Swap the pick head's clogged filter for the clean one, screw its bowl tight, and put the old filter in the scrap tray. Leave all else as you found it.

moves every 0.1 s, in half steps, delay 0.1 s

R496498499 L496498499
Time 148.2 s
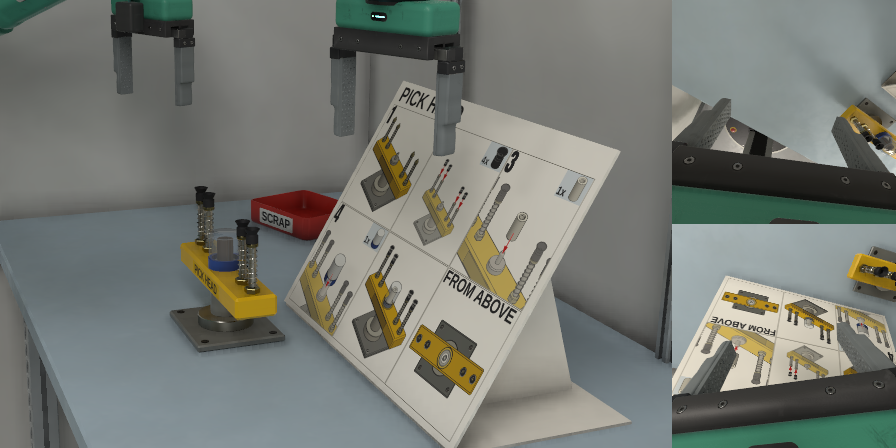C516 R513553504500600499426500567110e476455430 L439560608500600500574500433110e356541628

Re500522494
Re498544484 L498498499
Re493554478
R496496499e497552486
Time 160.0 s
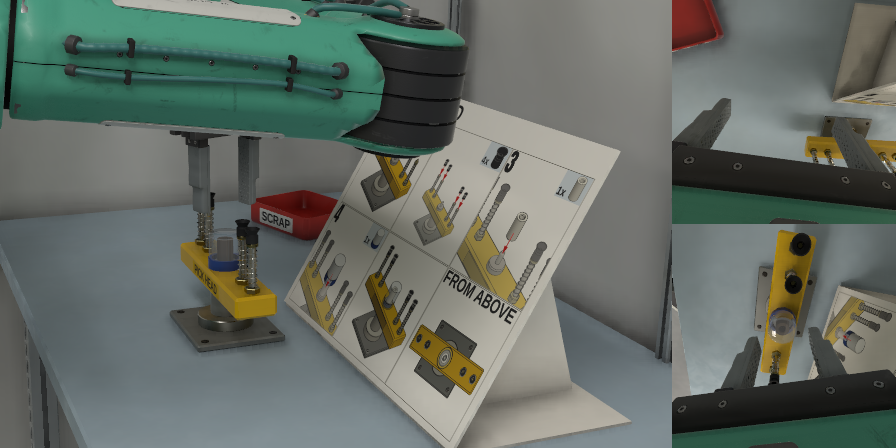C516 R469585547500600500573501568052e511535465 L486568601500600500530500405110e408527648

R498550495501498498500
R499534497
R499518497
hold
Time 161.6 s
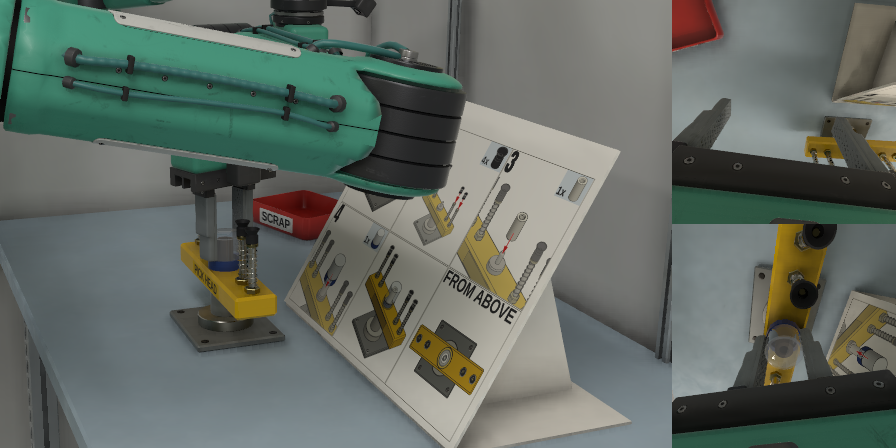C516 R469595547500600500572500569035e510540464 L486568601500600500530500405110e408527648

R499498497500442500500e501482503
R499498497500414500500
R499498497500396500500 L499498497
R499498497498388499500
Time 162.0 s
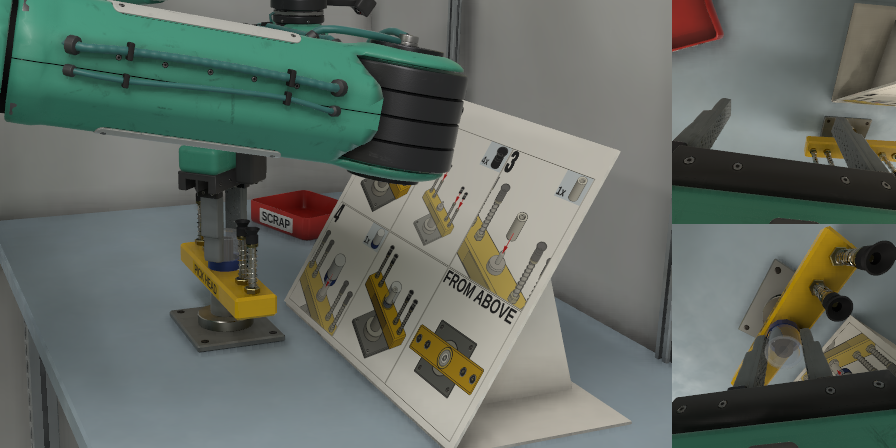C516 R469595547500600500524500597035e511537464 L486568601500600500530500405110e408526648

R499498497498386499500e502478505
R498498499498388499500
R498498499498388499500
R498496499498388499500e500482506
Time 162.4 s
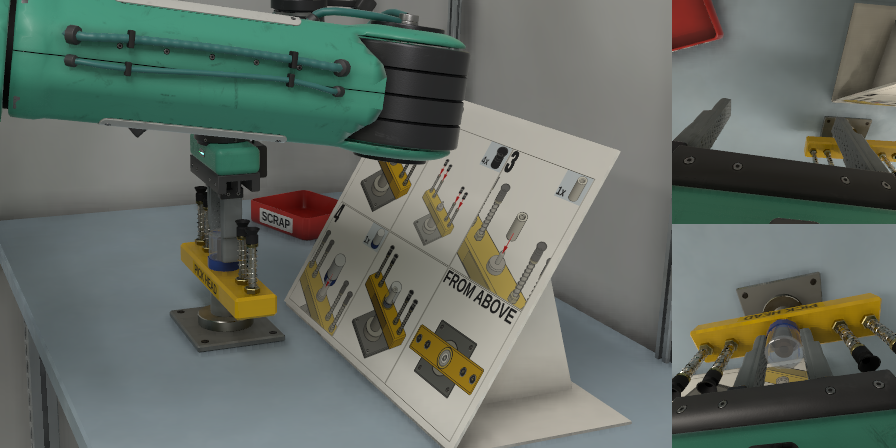C516 R469595547499600500444499583035e511533464 L486567601500600500530500405110e408526648

R498496499498388499500
R498496499499386497500
R498496499499388497500e499482508
R498496499499388497500
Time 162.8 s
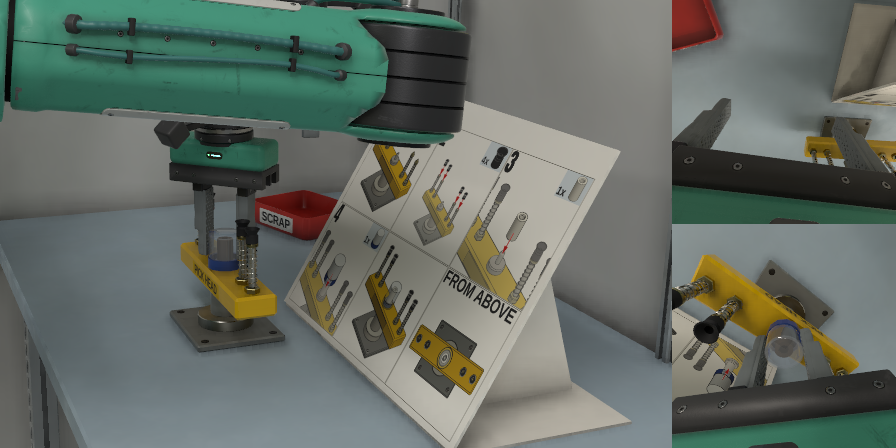C516 R469594547499600500401499514035e512530465 L486567601500600500530500405110e408526648

R498496499499388497500
R498496499501388498500e500480504
R498496499501388498500
R498494499501388498500
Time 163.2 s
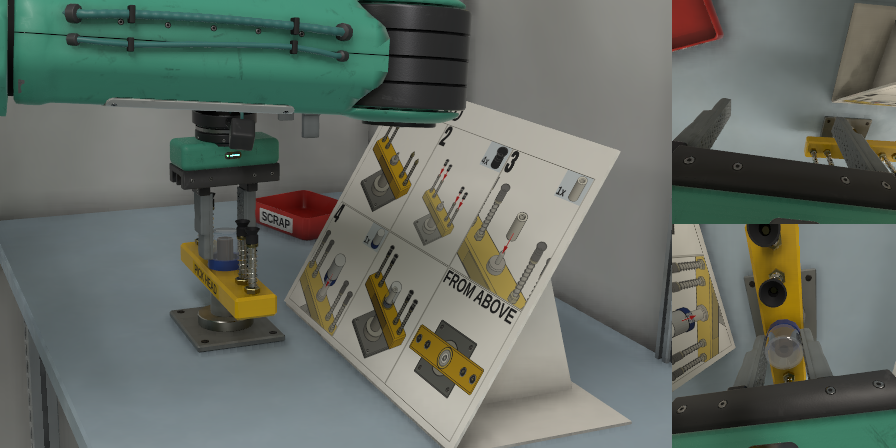C516 R469594547499600500422499437035e512526465 L486568601500600500530500405110e408526648

R498494499501386498500
R496494499501386498500
R496494499501388498500e498486506
R496494499501386498500
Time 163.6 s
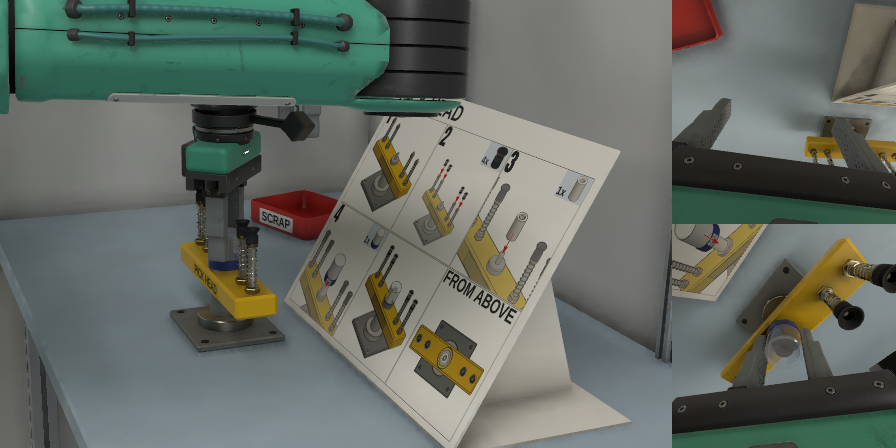C516 R469594547499600500494500400035e512524466 L486567601500600500530500405110e408526648

R496494499501390498500
R496494499501400498500
R496494499500414500500
R496494499500436500500
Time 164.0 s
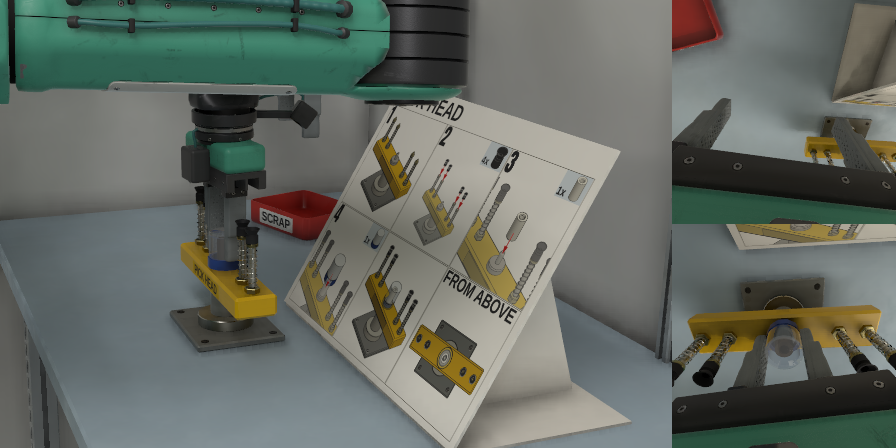C516 R469594547500600500567500426035e512523466 L486568601500600500530500405110e408525648

R496494499501462498500
R496494499500482500500
R496494499500494500500
hold
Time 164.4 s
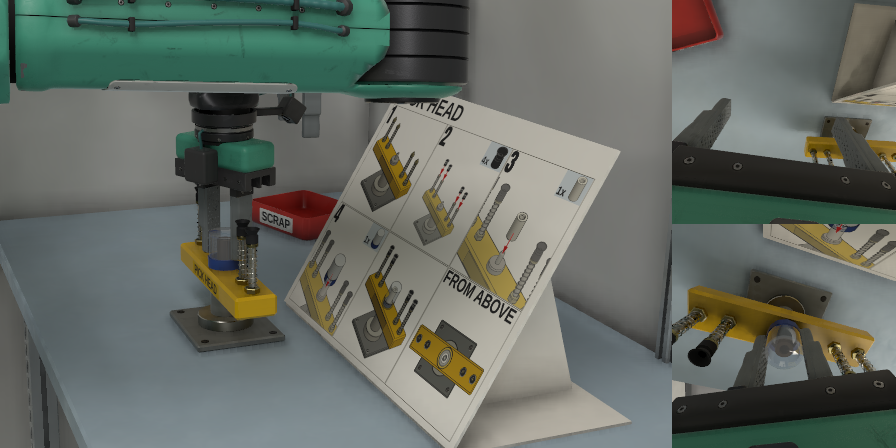C516 R469594547500600500576500436035e512523466 L486567601500600500530500405110e408525648

hold
R496496499500500500514
R496498499500506500512
R496498499501530498500
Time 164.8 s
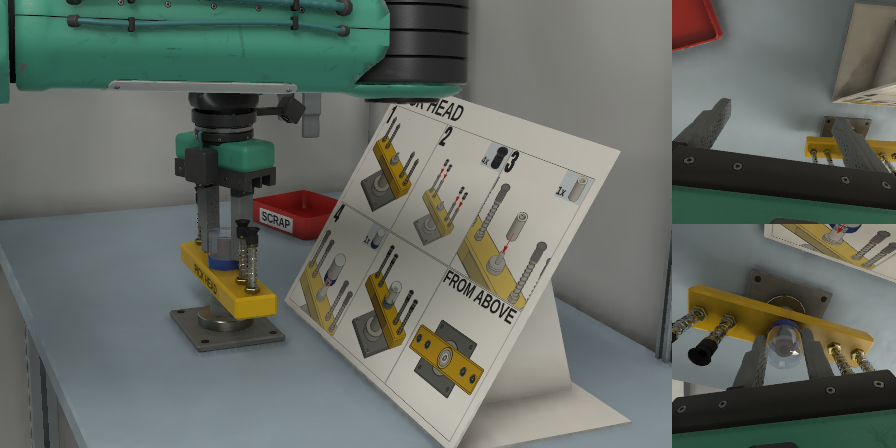C516 R469594547500600500576500435048e512523466 L486567601500600500530500405110e408525648

R499500497501556498500
R500500496500582500500
R501500496502604501500
R499498497502612501500e501508496
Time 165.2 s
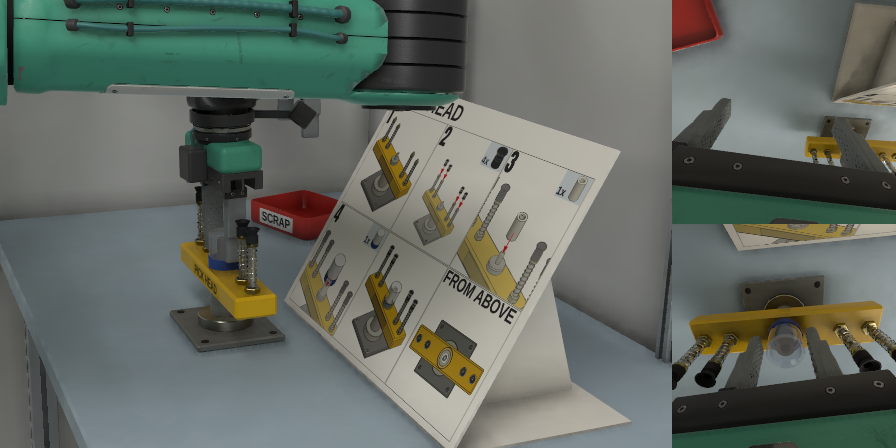C516 R469594547500600500528500404047e512525466 L486568601500600500530500405110e408525648

R499498497500612500500
R499498497500612500500
R499498497500612500500
R499498497500612500500
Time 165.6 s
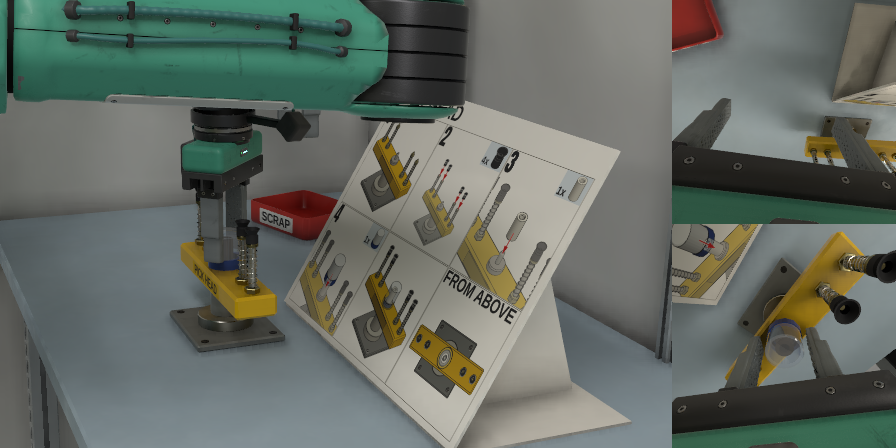C516 R469594547500600500448500414047e512527465 L486567601500600500530500405110e408526648

R499498497500612500500
R499498497502612501500
R499500497501612498500e499514497
R499500497501610498500
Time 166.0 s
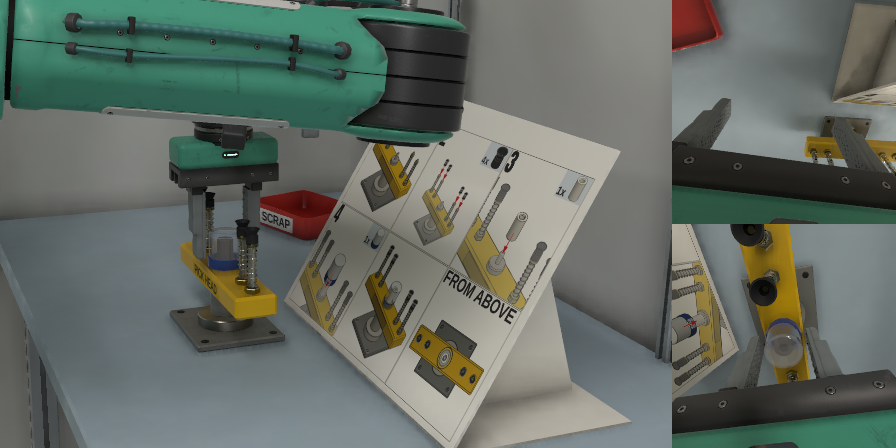C516 R469594547500600500402500481047e511531465 L486567601500600500530500405110e408526648

R496498499500610500500
R497498497502614501500
R501498498502614501500e500514496
R499500497502610501500
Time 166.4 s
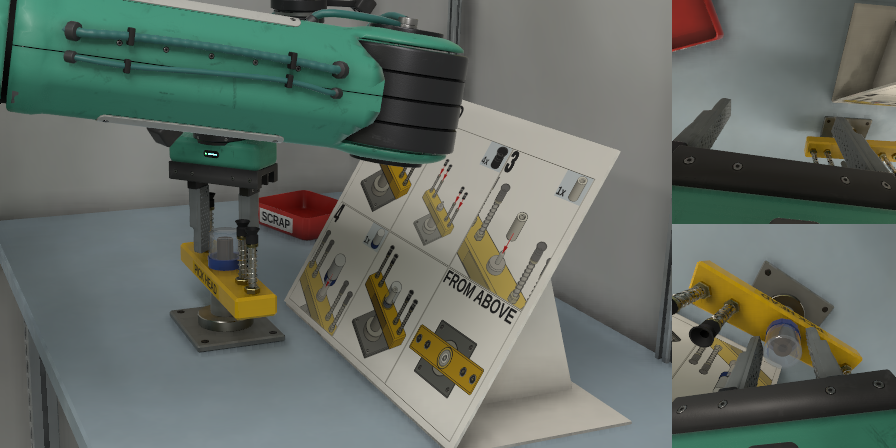C516 R469594547500600500419500559047e511535464 L486568601500600500530500405110e408525648

R499498497500612500500
R499498497500612500500
R499498497500612500500
R499498497500612500500
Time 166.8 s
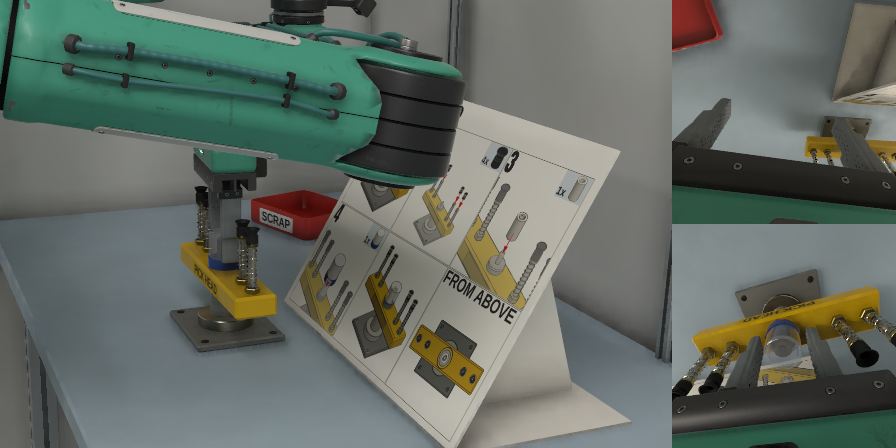C516 R469594547500600499489501599047e510540464 L486567601500600500530500405110e408525648

R499498497503610499500e494522498
R499500497503600499500
R499498497500586500500
R497498497500562500500
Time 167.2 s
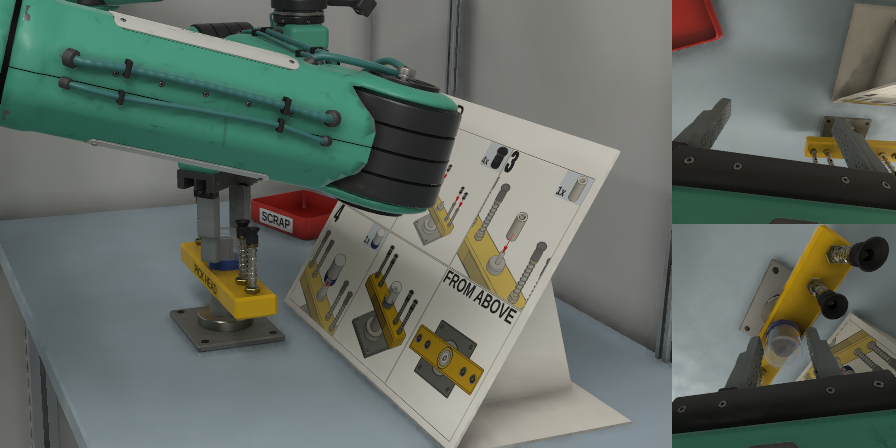C516 R469594547500600500559500581047e509545464 L486567601500600500530500405110e408525648

R499498497501538498460
R499498497500518500460
R499498497500506500460
hold
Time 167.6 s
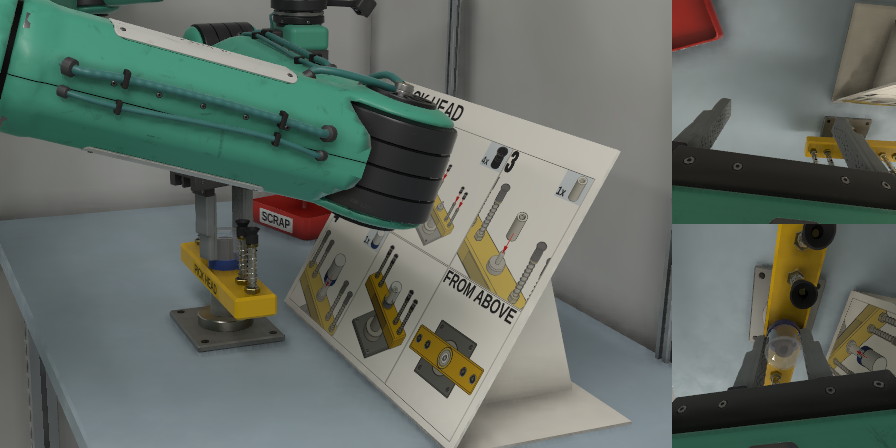C516 R469594547500600500573500569035e508546464 L486567601500600500530500405110e408525648

R499498497500494500500
R499498497500472500500e504486500
R499498497500444500500
R499498497500416500500
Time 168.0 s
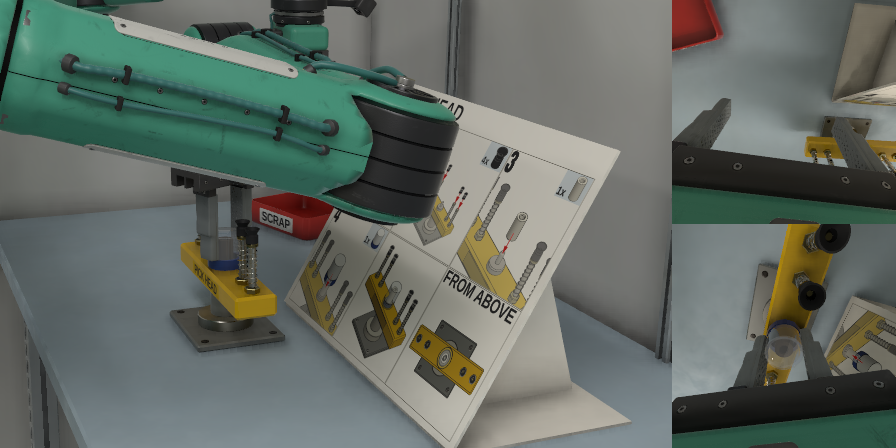C516 R469594547500600500557500582035e509544464 L486567601500600500530500405110e408525648

R499498497500398500500
R499498497500388500500
R499496497498388499500e504472506
R498496499498388499500
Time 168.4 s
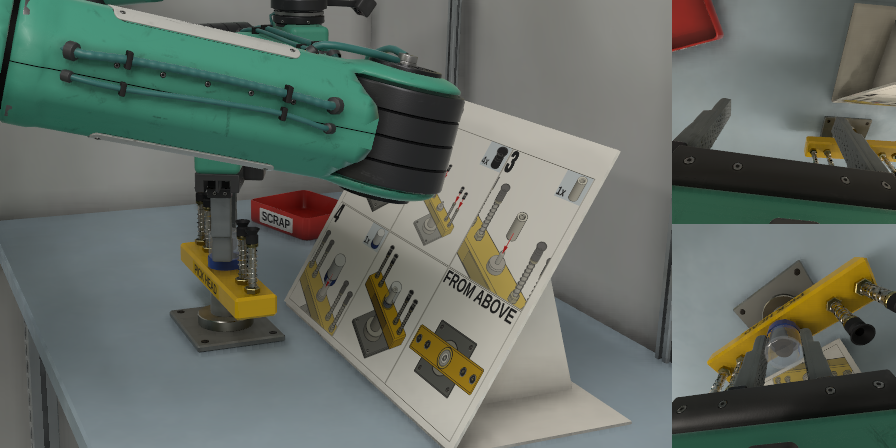C516 R469594547500600500482500598035e510539464 L486567601500600500530500405110e408525648

R498496499498388499500
R498496499498388499500e504472506
R498496499498386499500
R498496499498388499500
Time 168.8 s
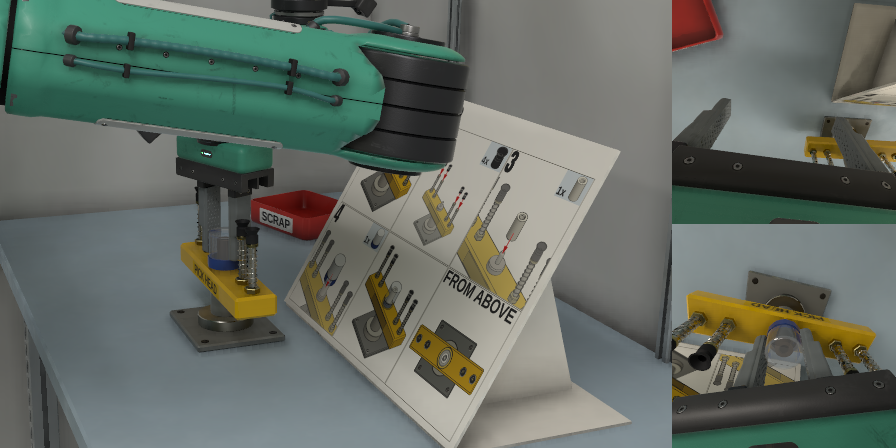C516 R469594547499600500410499544035e511534464 L486568601500600500530500405110e408525648

R498496499499388497500
R498496499499388497500e502474505
R498496499499386497500
R498494499499386497500
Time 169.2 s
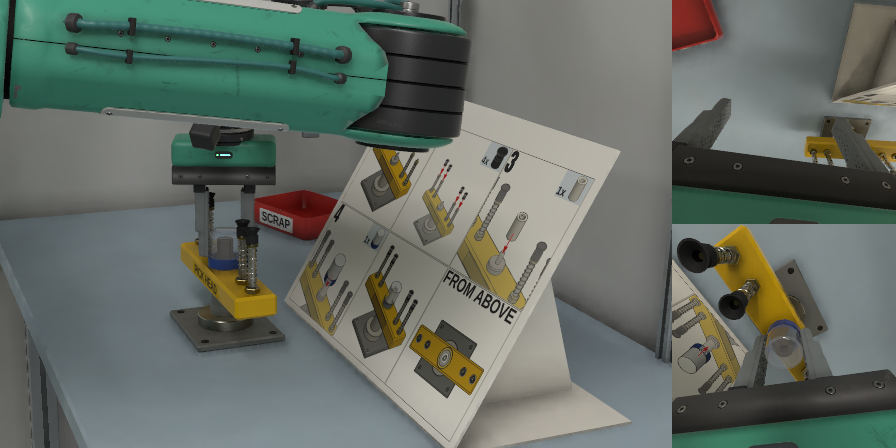C516 R469594546499600500404499474035e512530465 L486568601500600500530500405110e408525648

R498494499499386497500
R498494499501388498500
R496494499501386498500e500478504
R496494499501388498500
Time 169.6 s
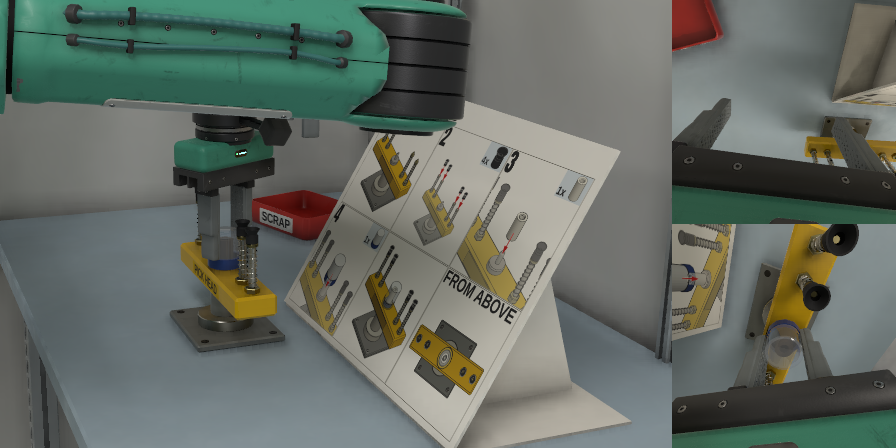C516 R469594547499600500464499407035e512527465 L486567601500600500530500405110e408525648

R496494499501388498500
R496494499501386498500
R496494499501390498500
R496494499501398498500e499488504
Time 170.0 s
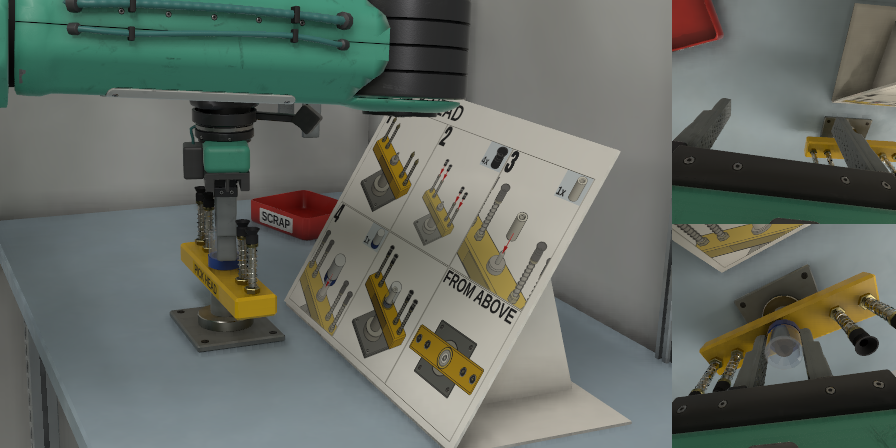C516 R469594547500600500535500406035e512525466 L486568601500600500530500405110e408525648

R496492499501414498500 Le505502498
R496492499500438500500
R496492499500462500500
R496492499501482498500e499492504
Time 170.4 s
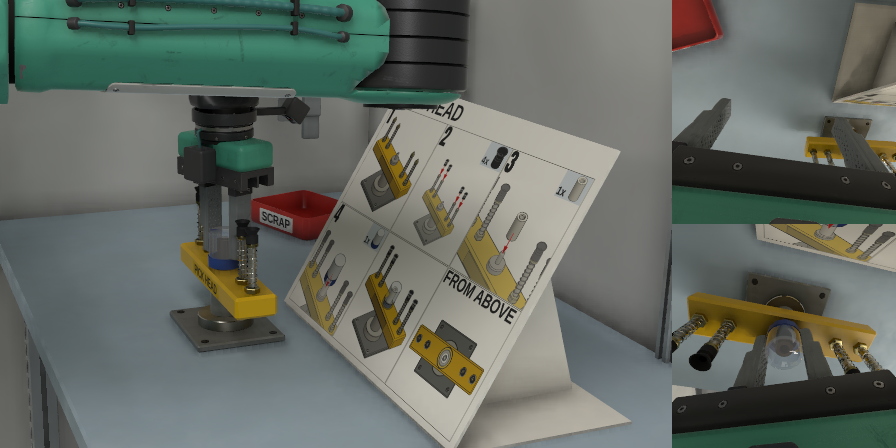C516 R469594547500600500575500433035e512524466 L486568601500600500530500405110e408525648

Re501490503
Le502502501
hold
hold
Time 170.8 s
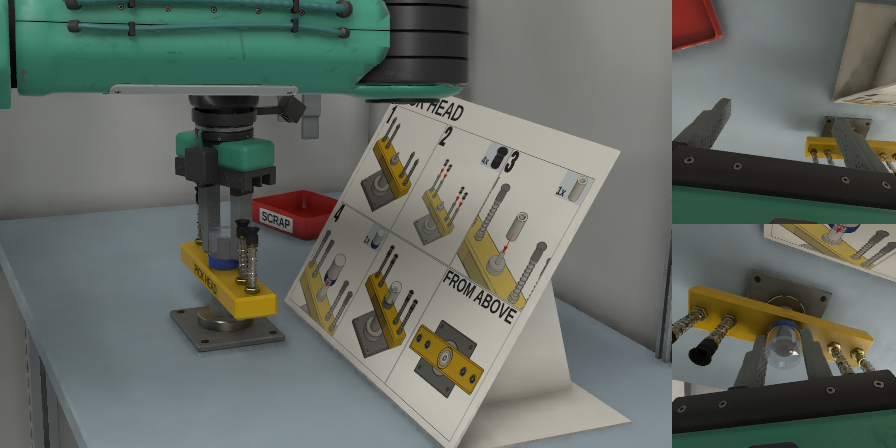C516 R469594547500600500576500435035e512523466 L486567601500600500530500405110e408525649

R496496499500500500514
R496498499500504500512
R497498497501528498500
R500500496501556498500
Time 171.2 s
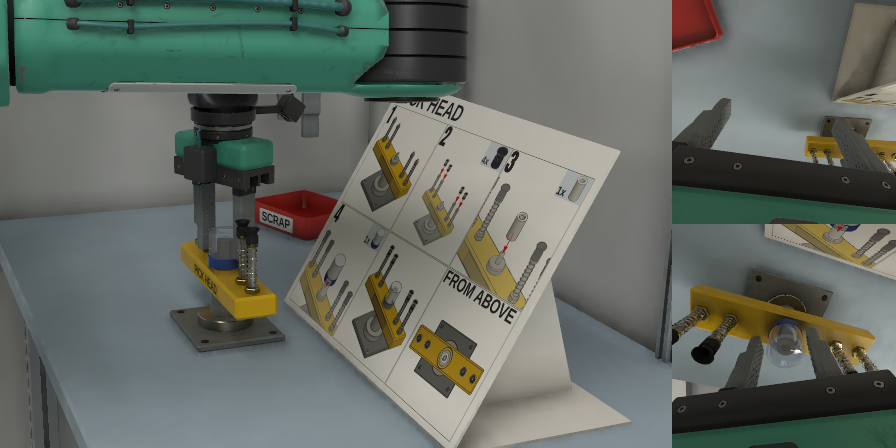C516 R468594547500600500571500430047e512523466 L486567601500600500530500405110e408525649

R501500496500586500500
R501500498500604500500
R499498497500610500500
R497498497503612499500e498512499
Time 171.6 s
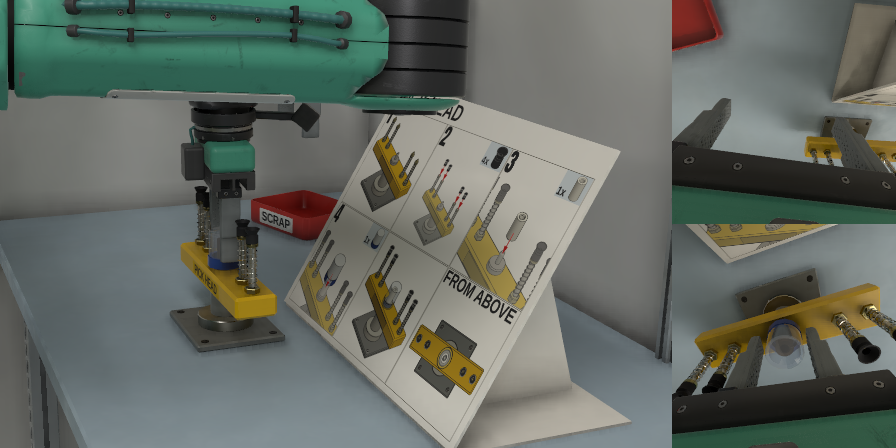C516 R469594547500600500508500400047e512526466 L486568601500600500530500405110e408525648

R499498497503612499500 Le503500499
R499500497500612500500
R499500497499612502500e501512498
R499498497500612500500
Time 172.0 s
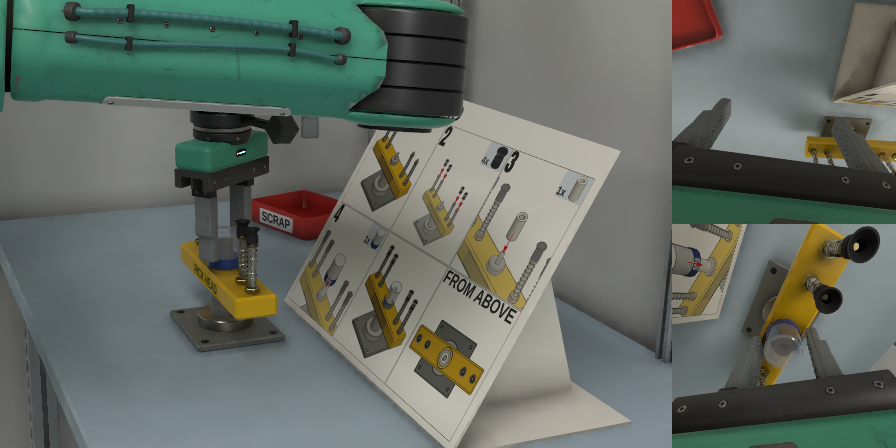C516 R469594547500600500432500426047e512528465 L486568601500600500530500405110e408525648

R499498497501614498500
R498498499502612501500
R499498497502612501500
R499498497500612500500
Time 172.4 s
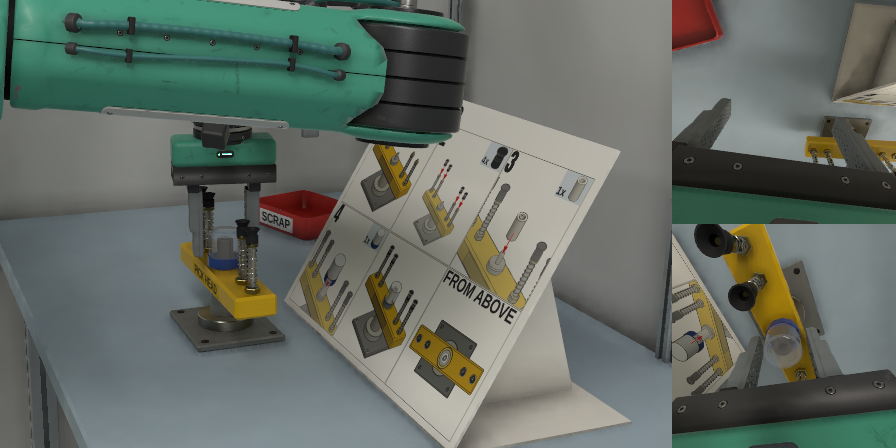C516 R469594547500600500400500501047e511532465 L486567601500600500530500405110e408525648

R499498497500612500500e496518500
R499498497500612500500
R499498497503612499500
R499500497503610499500e500516496
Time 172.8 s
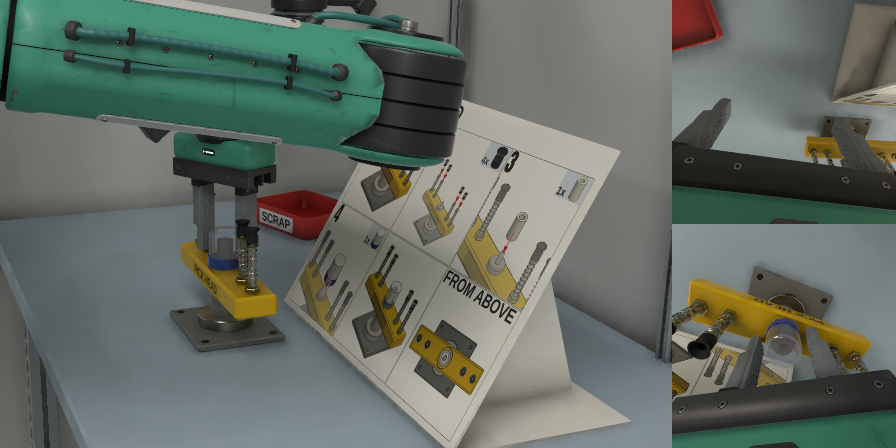C516 R469594547500600500433500574047e511536464 L486568601500600500530500405110e408525648

R499498497500612500500
R499498497500614500500
R499498497502612501500
R499498497502610501500
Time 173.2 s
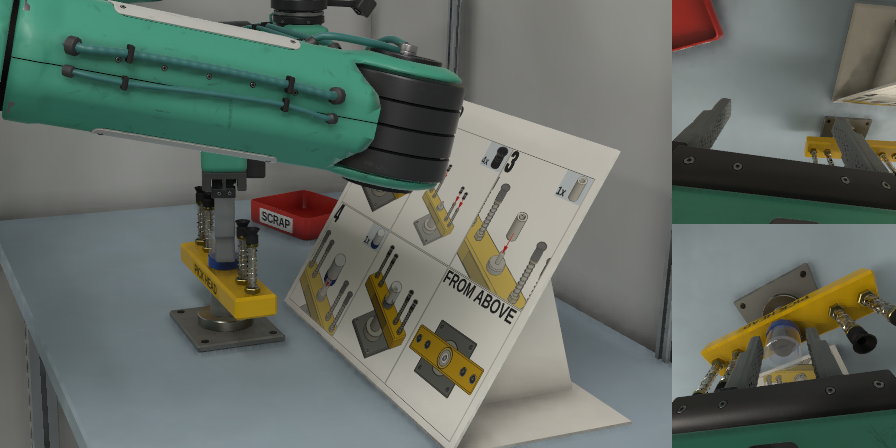C516 R469594547500600500510500600047e510541464 L486568601500600500530500405110e408525648

R497500497500600500500e494522500
R499498497501588498500
R499498497501562498500
R499498497500538500460
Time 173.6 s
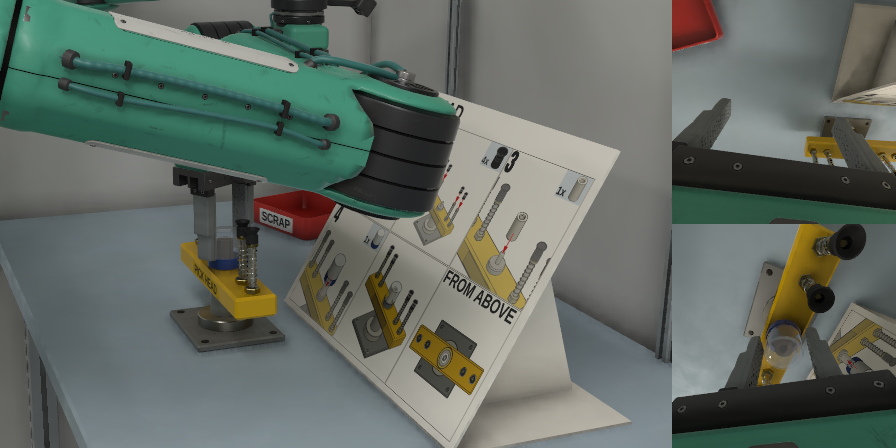C516 R469594547500600500567500575047e509545464 L486568601500600500530500405110e408525648

R498498499502518501460
R499498497502506501460
R499500497500500500490
R499498497500494500490
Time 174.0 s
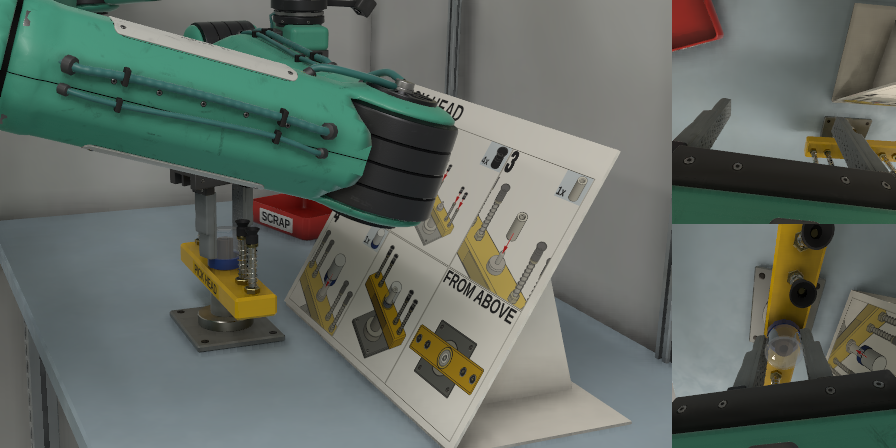C516 R469594547500600500572500569035e509546464 L486568601500600500530500405110e408525648

R499498497500472500490
R499498497500444500500
R499498497500416500500e508472501
R499498497500398500500
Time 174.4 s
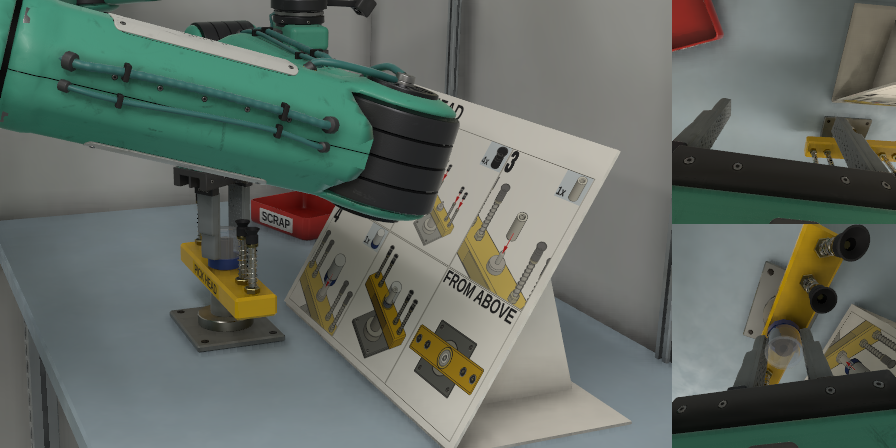C516 R469594547500600500542500591035e509543464 L486568601500600500530500405110e408525648

R499498497500390500500
R499498497500388500500
R499498497498388499500
R498498499498386499500e504470506
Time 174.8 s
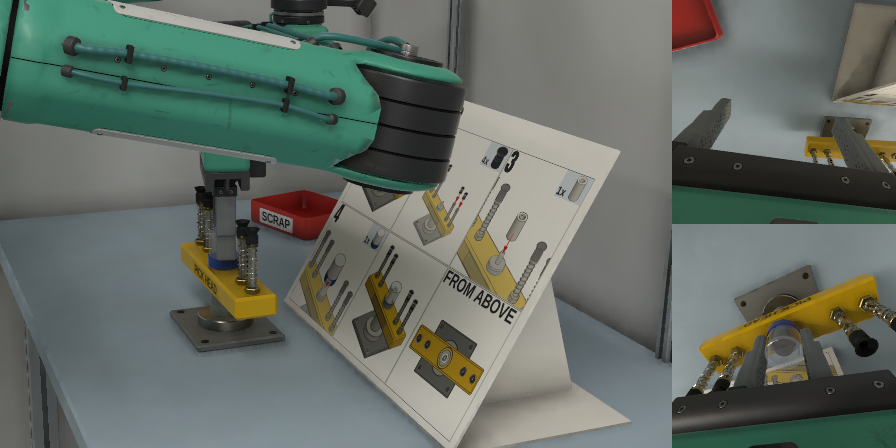C516 R469594547500600500462500593035e510538464 L486567601500600500530500405110e408525648

R498496499498388499500
R498496499498388499500
R498496499498388499500
R498496499499388497500
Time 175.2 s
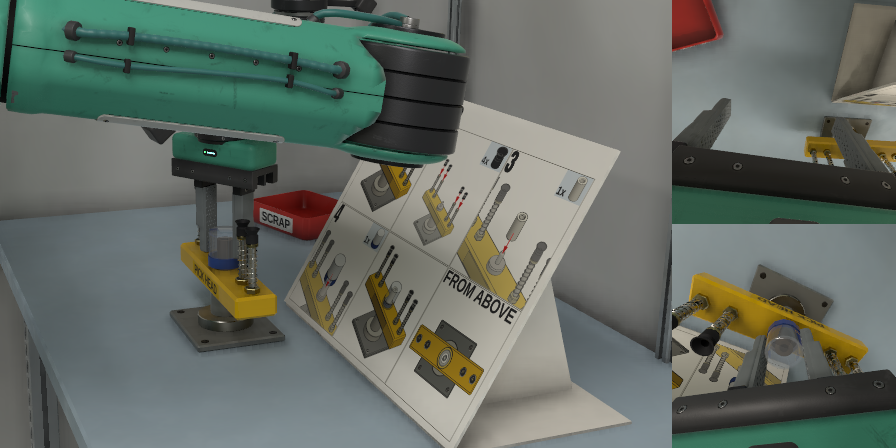C516 R469594546499600500406499534035e511533464 L486568601500600500530500405110e408525648

R498496499499388497500e502474505
R498496499499386497500
R498496499501386498500
R498496499501388498500
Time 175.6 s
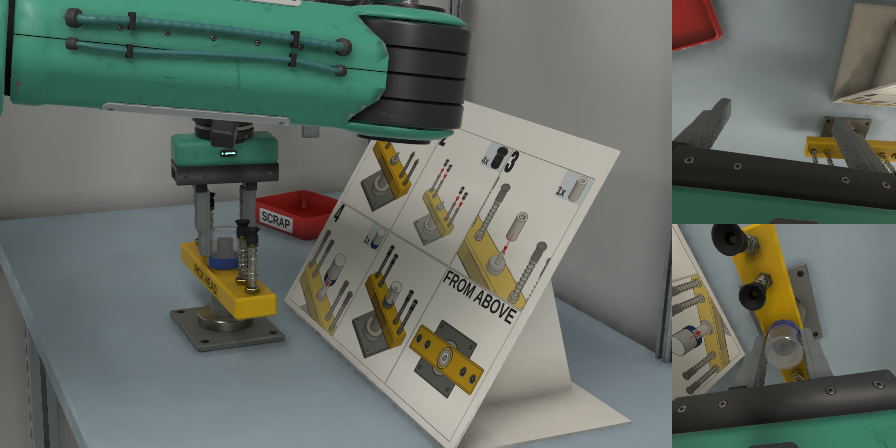C516 R469594546499600500411499454035e512529465 L486568601500600500530500405110e408525648

R498496499501386498500
R496494500501388498500e500480506
R496494500501388498500
R496494499501386498500
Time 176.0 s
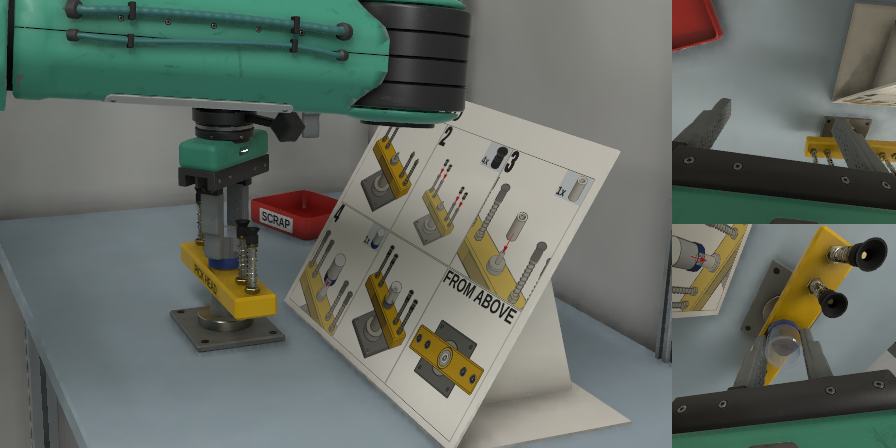C516 R469594547499600500484500401035e512526465 L486568601500600500530500405110e408525649

R496494499501386498500
R496494499501390498500
R496494499501400498500e501482503
R496494499501414498500
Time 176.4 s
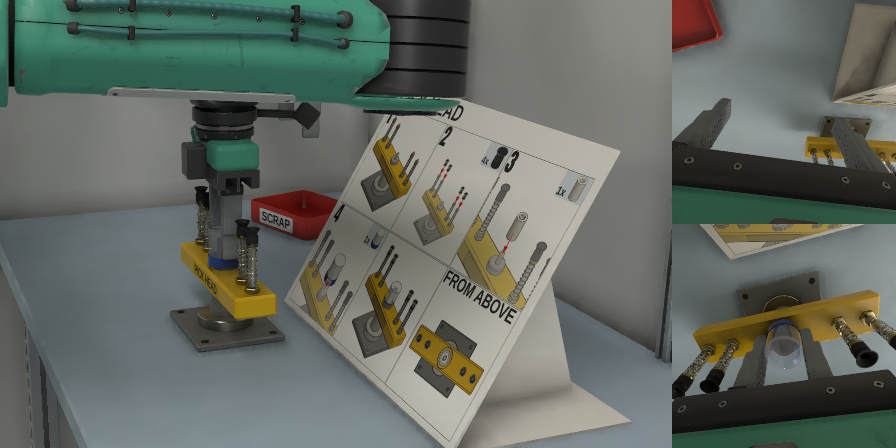C516 R469594547500600500557500418035e512524466 L486568601500600500530500405110e408525649

R496494499500438500500
R496494499501460498500
R496494499501480498500
hold
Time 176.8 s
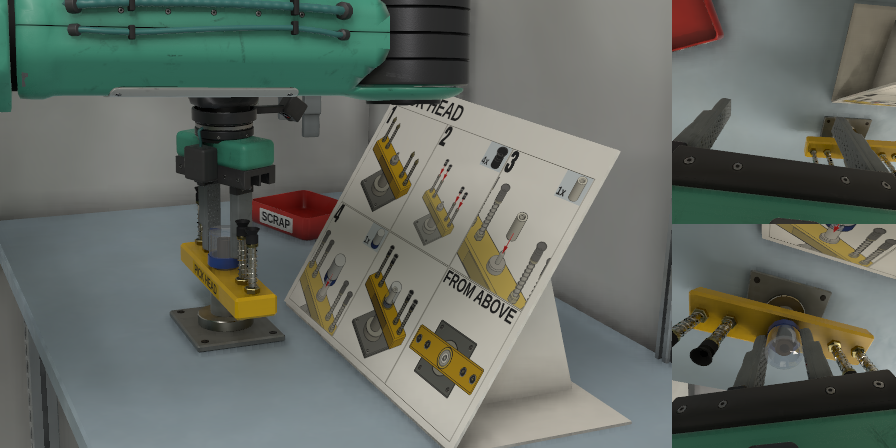C516 R469594547500600500577500436035e512523466 L486567601500600500530500405110e408526648

hold
R496496499500502500514
R496498499500506500512
R497500497501528498500
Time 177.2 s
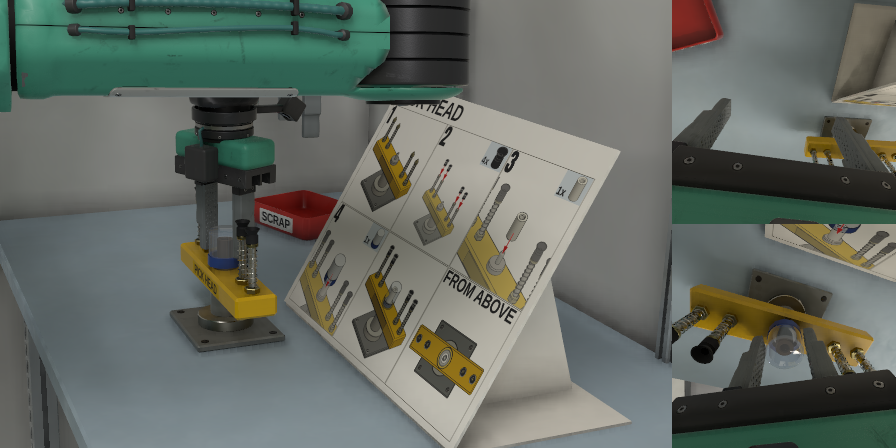C516 R469593547499600500576500435047e512523466 L486567601500600500530500405110e408526648

R500500496501556498500
R501500496500584500500
R501500498500604500500
R499498497500612500500e501506498
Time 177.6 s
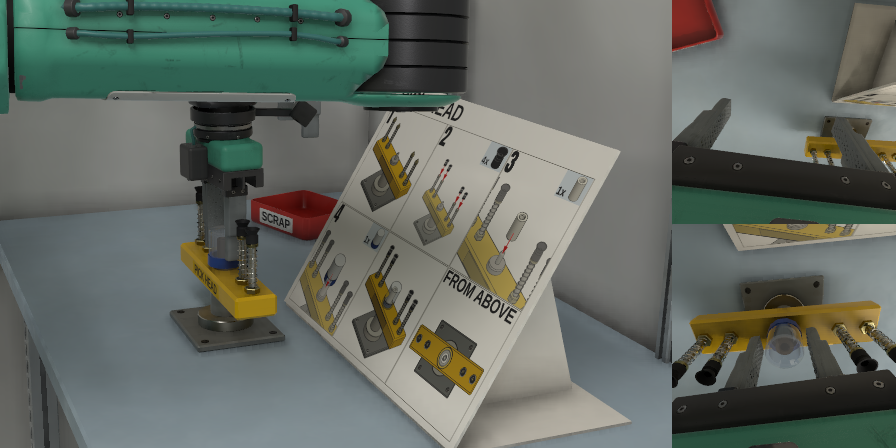C516 R469594547500600500528500404047e512525466 L486568601500600500530500405110e408526648

R498498499503610499500
R499498497501612498500
R499498497500612500500
R499498497502612501500
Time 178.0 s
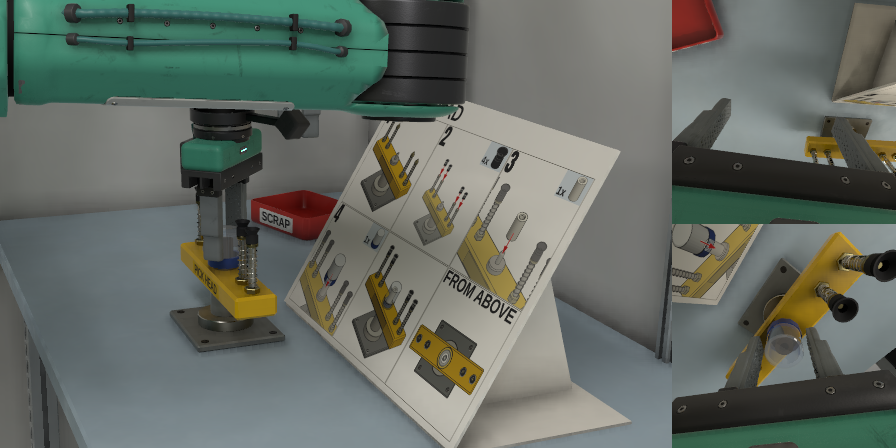C516 R469594547500600500448500414047e512527466 L486567601500600500530500405110e408526648

R499500497502612501500e501508496
R499498497500612500500
R499496497500612500500
R496498499500612500500
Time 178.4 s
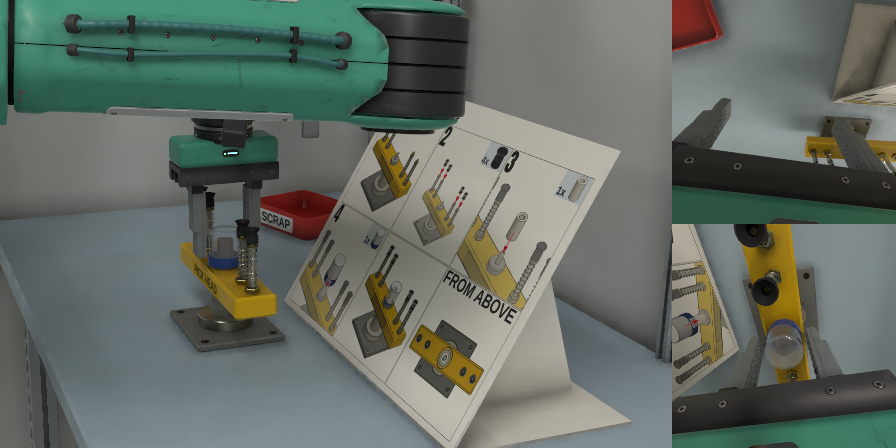C516 R469594547500600500402500480047e512529465 L486567601500600500530500405110e408527648

R499500497500614500500
R499498497502614501500
R499498497502612501500
R499498497500610500500
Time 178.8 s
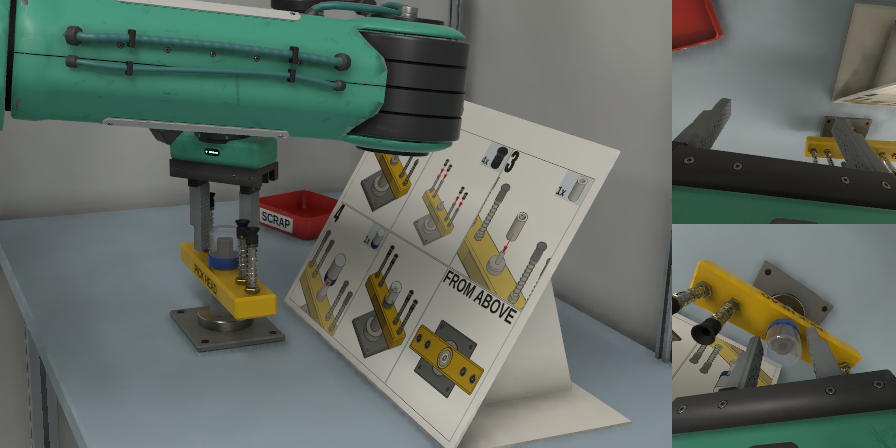C516 R469594547500600500426500567047e511533465 L486567601500600500530500405110e408527648

R499500497500612500500e499510497
R499498497501614498500
R499498497501612498500
R497500497502612501500
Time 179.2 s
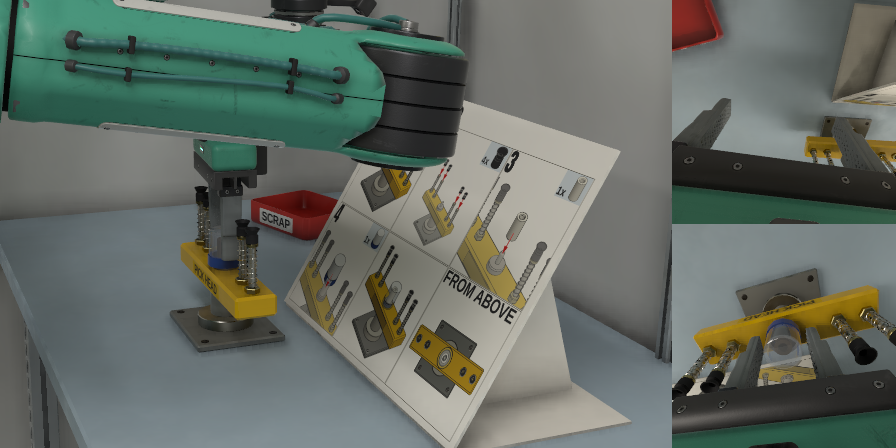C516 R469594547500600500500500600047e511536465 L486568601500600500530500405110e408526648

R499500497502610501500
R499498497500600500500
R499498497500586500500
R499498497501562498500e498508499
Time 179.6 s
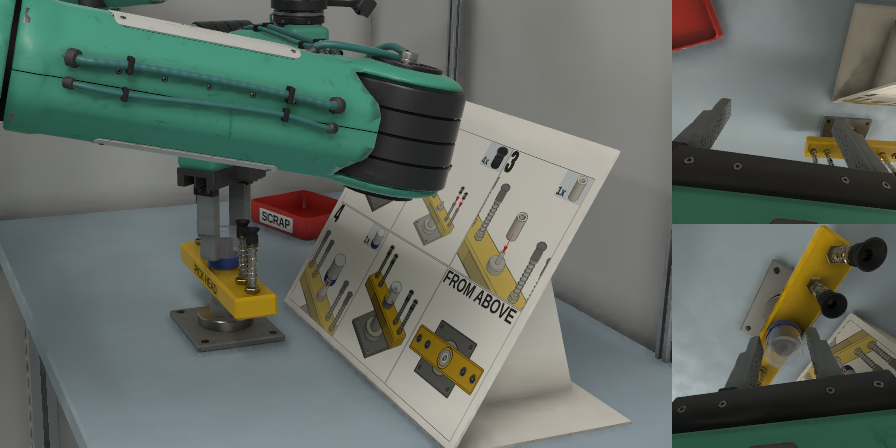C516 R469594547500600500559501581047e510542464 L486568601500600500530500405110e408526648

R499498497501538498460
R499498497500518500460
R499498497502506501460
R499498497502500501490
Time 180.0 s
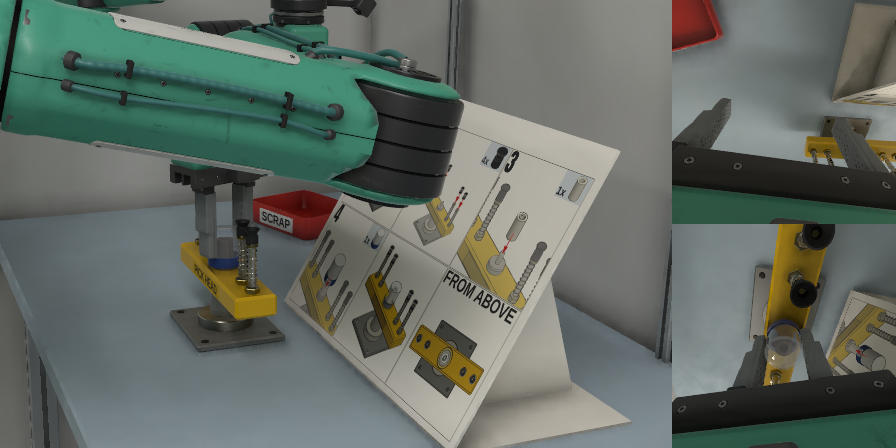C516 R469594547500600500573500569035e510542464 L486568601500600500530500405110e408526648

R499498497500494500490
R499498497500472500490
R499498497500444500500
R499498497500416500500
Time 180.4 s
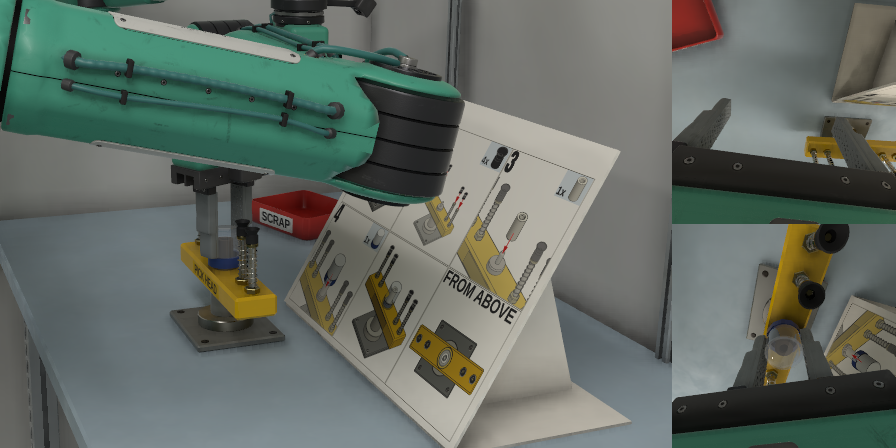C516 R469594547500600500550500587035e510541464 L486567601500600500530500405110e408526648

R499498497500398500500e503478503
R499498497500392500500
R499496497500388500500
R498496499498388499500e502478505
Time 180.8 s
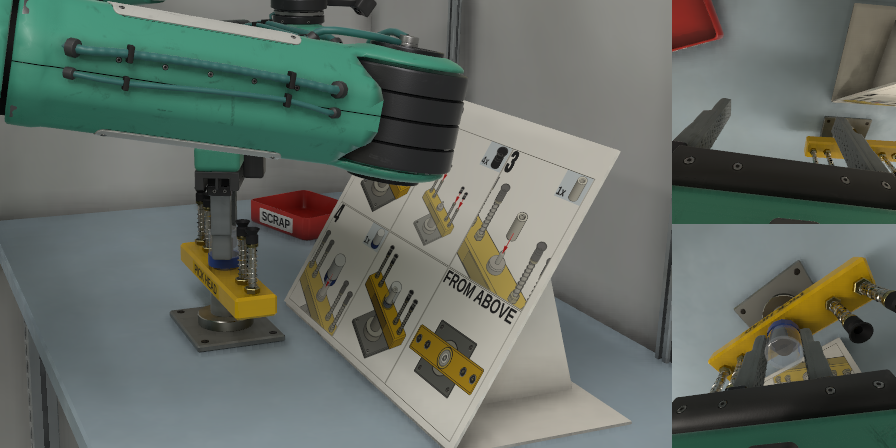C516 R469594547500600500472500596035e511537464 L486568601500600500530500405110e408526648

R498496499498388499500
R498496499498388499500
R498496499498388499500e503476503
R498496499498388499500
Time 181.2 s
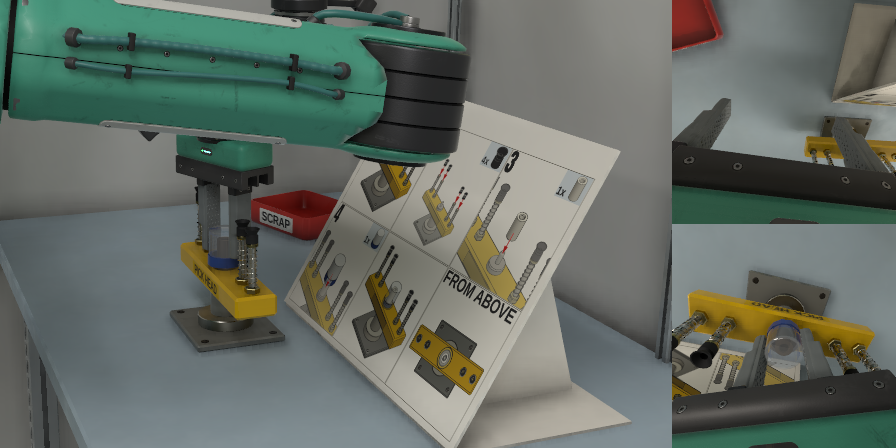C516 R469594547499600501415499553035e512532464 L486568601500600500530500405110e408526648

R498496499499388497500
R498496499499388497500
R498496499499388497500
R498494499499388497500e500478506
